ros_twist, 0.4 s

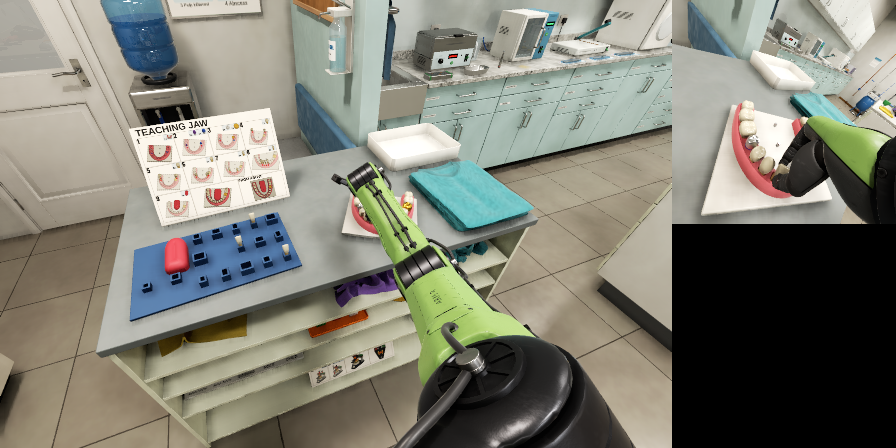R 559 -604 71, 8 -1 -100, 18 -98 2, 4, tips 15 33 125, 16 59 126, 7 44 69, -10 41 61. Base. Head -42 42. Camera 113 -56 663, 55 -50 -67, -67 -74 0

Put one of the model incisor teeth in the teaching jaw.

twist: {linear: {x: 0.000, y: -0.003, z: -0.031}, angular: {x: 0.00, y: -0.03, z: 0.00}}
gripper: {position: 0.000}
thumb: {thumb_x: 0.000, thumb_y: 0.000, thumb_z: 0.000}
index: {index_x: 0.000, index_y: 0.000, index_z: 0.000}
middle: {middle_x: 0.000, middle_y: 0.000, middle_z: 0.000}
ring: {ring_x: 0.000, ring_y: 0.000, ring_z: 0.000}
cmd_vel: {linear: {x: 0.000, y: 0.000}, angular: {z: 0.000}}
head: {pan: 0.00, tilt: 0.00}
